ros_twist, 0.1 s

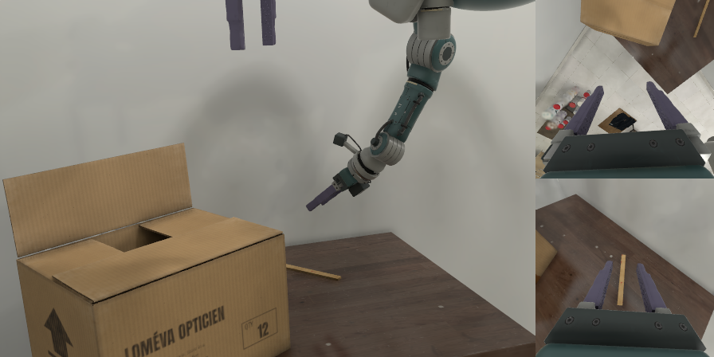R 166 -428 184, 50 -60 -62, -77 -64 0, 44. L 398 55 576, 0 -2 -100, -65 -76 2, 80. Camera 576 894 590, -21 -95 -24, -97 23 -6

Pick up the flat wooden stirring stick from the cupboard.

right_twist: {linear: {x: -0.001, y: -0.001, z: -0.020}, angular: {x: 0.00, y: 0.00, z: 0.00}}
right_gripper: {position: 0.044}
left_twist: {linear: {x: 0.000, y: 0.000, z: -0.020}, angular: {x: 0.00, y: 0.00, z: 0.00}}
left_gripper: {position: 0.080}
